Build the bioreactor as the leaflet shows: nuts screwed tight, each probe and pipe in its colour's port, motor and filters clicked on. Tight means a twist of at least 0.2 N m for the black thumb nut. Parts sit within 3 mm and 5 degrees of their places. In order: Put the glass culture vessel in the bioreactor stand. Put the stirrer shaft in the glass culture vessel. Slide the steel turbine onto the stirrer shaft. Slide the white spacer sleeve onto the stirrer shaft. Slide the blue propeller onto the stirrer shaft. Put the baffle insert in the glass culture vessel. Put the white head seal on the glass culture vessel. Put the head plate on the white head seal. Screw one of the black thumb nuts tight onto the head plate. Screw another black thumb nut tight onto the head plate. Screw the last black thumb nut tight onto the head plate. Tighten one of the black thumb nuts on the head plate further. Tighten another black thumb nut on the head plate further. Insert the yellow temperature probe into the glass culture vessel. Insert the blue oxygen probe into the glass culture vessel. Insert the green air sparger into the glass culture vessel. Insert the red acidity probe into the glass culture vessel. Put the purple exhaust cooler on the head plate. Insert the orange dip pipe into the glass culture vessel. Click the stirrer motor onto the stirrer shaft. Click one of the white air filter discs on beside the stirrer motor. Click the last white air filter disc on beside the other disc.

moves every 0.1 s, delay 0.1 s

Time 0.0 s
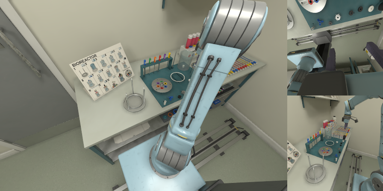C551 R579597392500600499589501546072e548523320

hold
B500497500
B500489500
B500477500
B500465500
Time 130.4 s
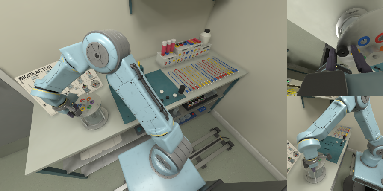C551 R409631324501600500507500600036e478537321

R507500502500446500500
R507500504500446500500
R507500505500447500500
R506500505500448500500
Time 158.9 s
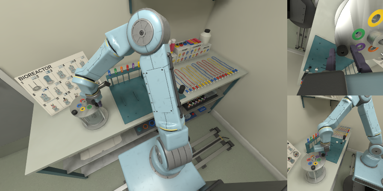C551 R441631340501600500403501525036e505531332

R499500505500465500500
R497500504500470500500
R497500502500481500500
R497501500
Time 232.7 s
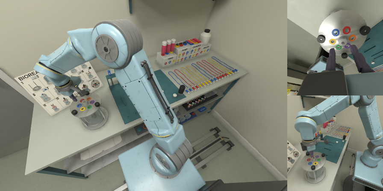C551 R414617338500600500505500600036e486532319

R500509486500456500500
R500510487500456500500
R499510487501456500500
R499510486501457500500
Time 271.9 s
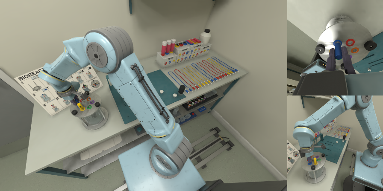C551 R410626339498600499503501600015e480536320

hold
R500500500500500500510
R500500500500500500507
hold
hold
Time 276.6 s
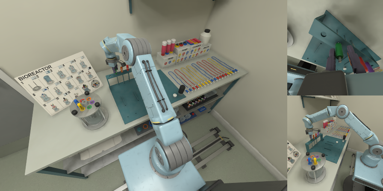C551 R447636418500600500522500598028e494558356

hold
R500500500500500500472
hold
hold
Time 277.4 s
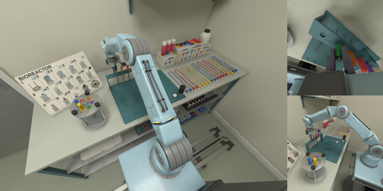C551 R447635419500600500522500598015e494558357

hold
R500486500
R501470500
R501454500
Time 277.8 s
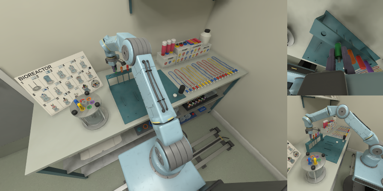C551 R447631419500600500522500598015e494557356

R500448500
R500444500
R500444497
R497447489
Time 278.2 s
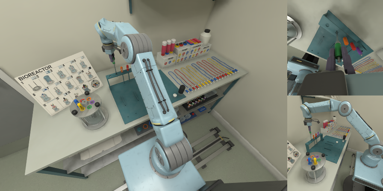C551 R447609419500600500522500598015e494552352

R493456477500500500500
R489471462
R487487452e508469469
R485495447
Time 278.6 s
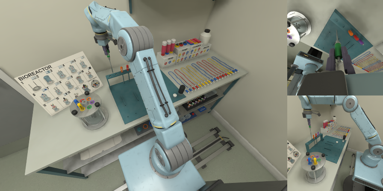C551 R444592406500600500522500598015e494544344

R485497446499501500500
R485497446
R485497446
R485497447
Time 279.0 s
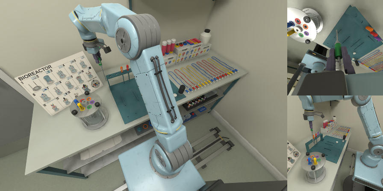C551 R438591382500600500523500597015e497532329

R484497446500501499500
R484499447
R484500446
R485501446499500500500
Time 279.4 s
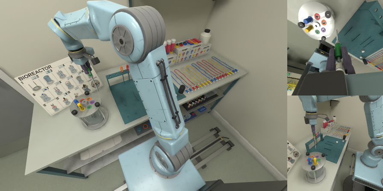C551 R431590359501600500524500597015e498525316

R486502450
R489502460
R492501472
R496500486
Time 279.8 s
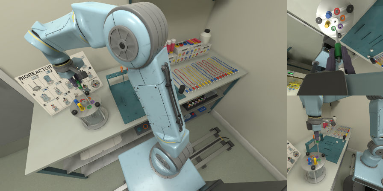C551 R426591339501600499524500597015e499522308

hold
R500500500
hold
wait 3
R499506500500501501500
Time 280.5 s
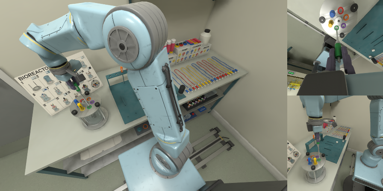C551 R425591336501600499524501597015e498522306

R497511500
R497511500
R499508500
R500507500
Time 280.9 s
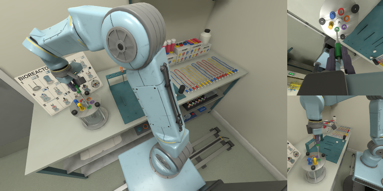C551 R424594336500600499525501597015e498522307

R500506500
R500504500
hold
hold
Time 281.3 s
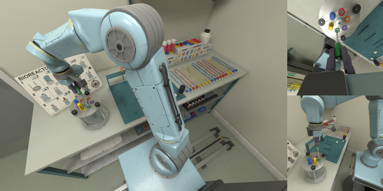C551 R424597336500600499525501597015e497522308

R500512500
R500525500
R499534501
R500537500
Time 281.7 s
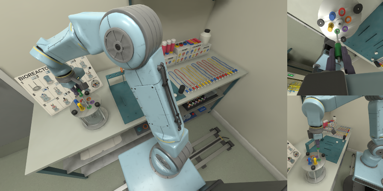C551 R424602336500600499524501597015e496523309

R500538500
R500537500
R500530500
R500521500
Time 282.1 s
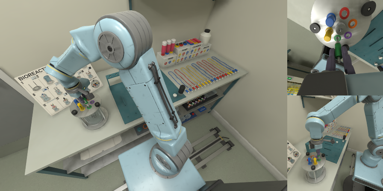C551 R424619336500600499525501597015e491527313

R500513500
R500510500
R500505500
hold
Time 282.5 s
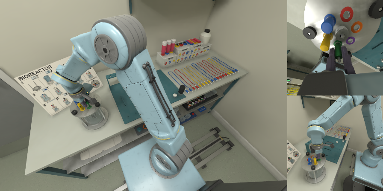C551 R424626336500600499525501597015e488529315

R500502500500500500500
hold
R500502500500500500510
R500502500500500500507
hold
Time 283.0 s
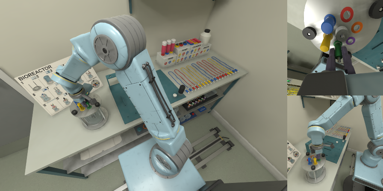C551 R424626336500600500525500597018e488529315

R500499500
hold
R499499499
R499498498
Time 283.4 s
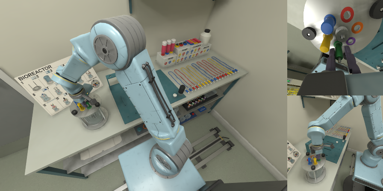C551 R424626336500600500525500597022e488529315

hold
hold
hold
R501487500
R501472501500500500506
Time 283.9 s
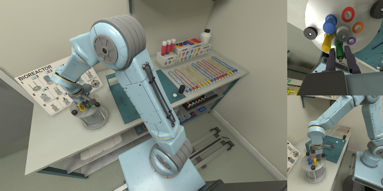C551 R424626336500600500525500597022e488529314

R505462508
R509462518
R517477531500501500500
R522495541500502500500
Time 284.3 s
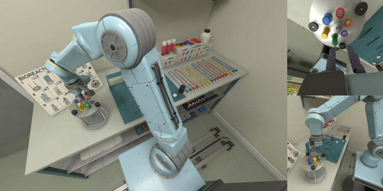C551 R426611340500600500525500597028e494525312

R525505548500503499500
R525508549500503499500
R525509546500502500500
R525509546500502500500
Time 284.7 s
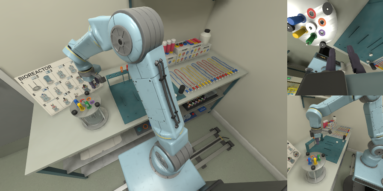C551 R436611359500600500528500596028e498526318

R525509547500502500500
R524509548501502500500
R525508547501503500500
R526508547
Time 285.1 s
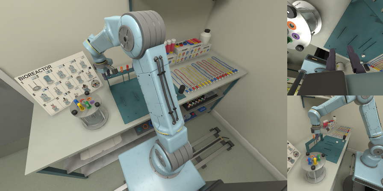C551 R446615380500600500531500595028e500530328

R525509546500502500500
R525509547500503500500
R524508547
R524508547500502500500
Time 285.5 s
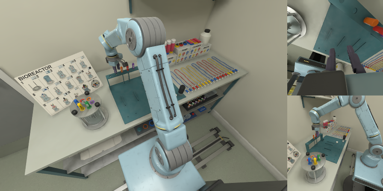C551 R457619400500600500535500594028e503537340

R524509545500502500500
R524508543501502500500
R519506535501502500500
R512505524
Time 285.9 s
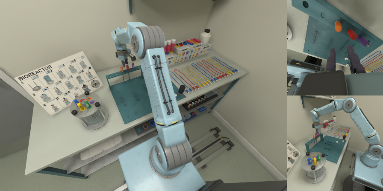C551 R468623421500600500537500593028e505547352

R506502512500501500500
hold
hold
hold
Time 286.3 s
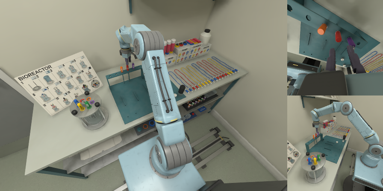C551 R471624427500600500539500592028e506552356

hold
hold
hold
R494509502
R489518504
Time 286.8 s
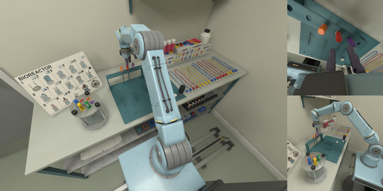C551 R471624427500600500539500592028e505551356

R491524504
R497522502
R501516503
R501511504
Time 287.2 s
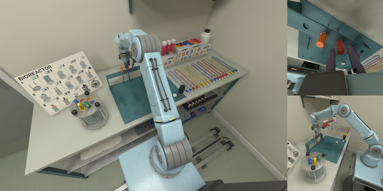C551 R468633429500600500538500592028e503556359

R502505503
R501501501
hold
R500500500501500500472
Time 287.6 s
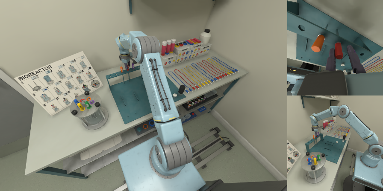C551 R468635430500600500539500592028e503558360

hold
hold
hold
hold
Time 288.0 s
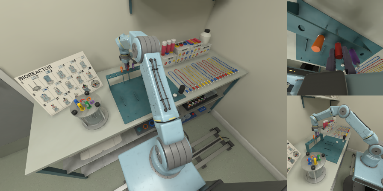C551 R468635430500600501538499592016e503558360

hold
hold
hold
R500486500
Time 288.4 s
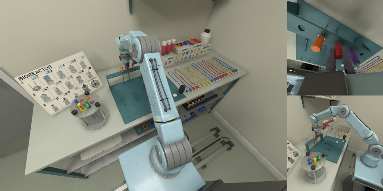C551 R468635430500600501539499592015e503558360

R500470500
R500456500
R500449500
R500445500
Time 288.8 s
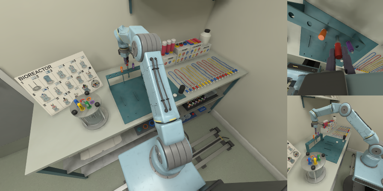C551 R468621430500600501539499592015e503554358

R499446498
R495448493499501500500
R490451485499503500500
R482459475500506500500
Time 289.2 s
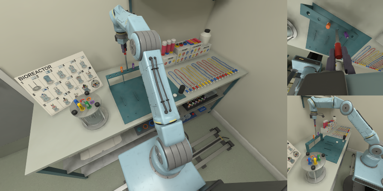C551 R467598428500600500540500592015e502550354

R475469466500509500500
R470475461500511500500
R469478459500511500500
R469483458500511500500
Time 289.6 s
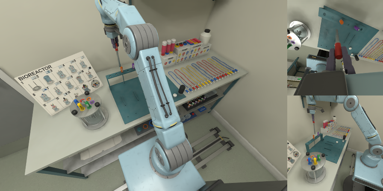C551 R456584412500600501552500585015e498542344

R469488458499511500500
R467493456499512500500e494486476
R467498456500512500500
R467502456500511500500
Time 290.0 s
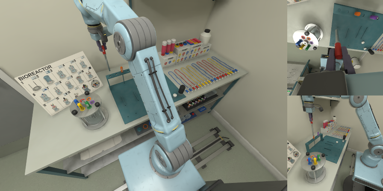C551 R442580393500600500566500575015e495535332

R467505456500511500500
R467507456500512500500
R468509457499512501500
R467513457499512501500
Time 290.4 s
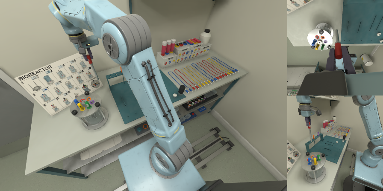C551 R428582374500600500579500562015e491531322

R469515458500511500500
R469516458500511500500
R470515460500510500500
R478514472500508500500
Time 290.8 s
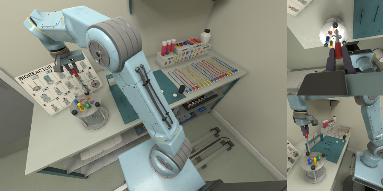C551 R415589355500600500588500548015e485530315

R487512483500505500500
R495507493
hold
R500500500
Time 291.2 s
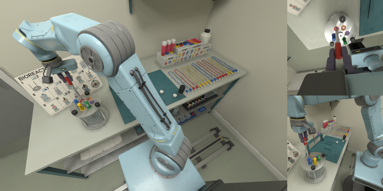C551 R410593349500600500591499542015e482531311

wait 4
R499505500
R499510501
R499511501
R500508500
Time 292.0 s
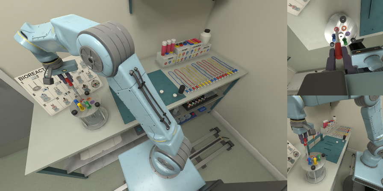C551 R409595349500600500591500542015e481531312

R500506500
R500506500
hold
hold
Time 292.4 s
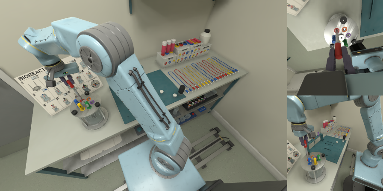C551 R409598349500600500591500542015e481532312

hold
R500511500
R499524500
R499533500
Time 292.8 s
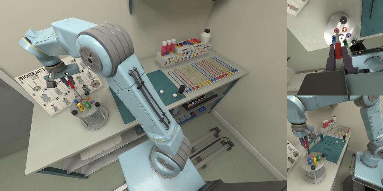C551 R409600349500600501591499542015e480532312

R500535500
R500536500
R500535500
R500528500
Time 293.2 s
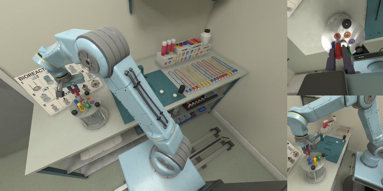C551 R409616349500600500591500542015e477535315

R500519500
R500513500
R499509500
R499504500
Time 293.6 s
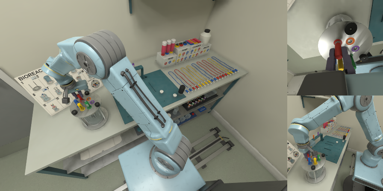C551 R409625349500600501591500542015e475537316

hold
hold
R500502500500500500510
R500502500500500500507
hold
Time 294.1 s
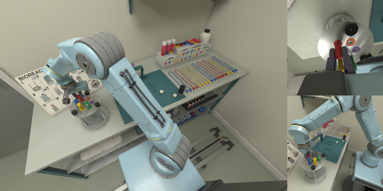C551 R409626349501600501591499542016e474538317

R500499500
hold
R498498499
hold
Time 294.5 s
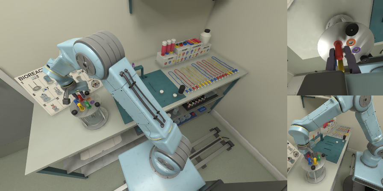C551 R409627349501600501591499542022e474538317

hold
hold
R500486500
R502472502500500500506
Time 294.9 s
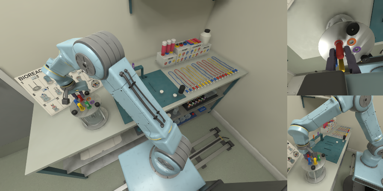C551 R409626349501600501591499542022e474538316

R511467513
R521473525
R529486535
R534498539500499500500
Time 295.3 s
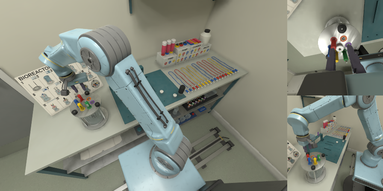C551 R413614354501600501591499542028e480534316

R536505542
R535505541
R535505541500499500500
R536505542
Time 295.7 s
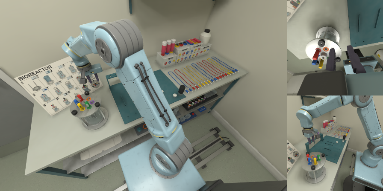C551 R428614372500600500590500543028e487533323

R536505542
R535504541
R535504541
R535505541500499500500
